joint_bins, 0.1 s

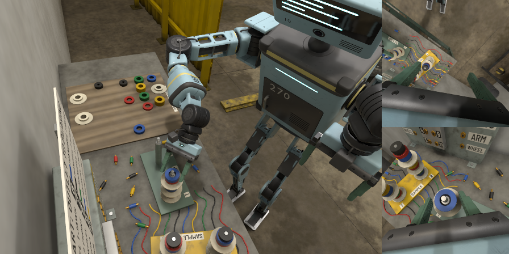R joints 110 31 -97 95 -126 57 60, 636 -93 974, 62 20 -76, 30 -95 -1, 62. L joints 141 39 -87 78 -71 115 -136, 507 268 1259, 0 0 -100, 0 100 0, 110. Torso joints 451. Base. Camera 985 259 1755, -51 -44 -74, -72 69 9

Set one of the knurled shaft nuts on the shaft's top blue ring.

129 130 128 131 129 129 128 143 128 128 128 128 128 128 128 255 128 128 128 128
